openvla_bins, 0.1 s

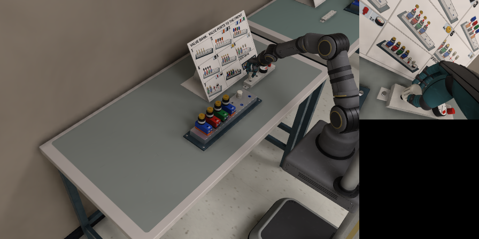R 354 -226 1771, 0 70 72, -40 -66 64, 18, tips 13 25 104, 20 55 105, 5 56 105. Base. Camera 1173, 0 -70 -71

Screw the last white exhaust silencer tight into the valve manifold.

120 125 115 128 115 115 10 128 128 128 128 128 128 128 128 128 128 128 128
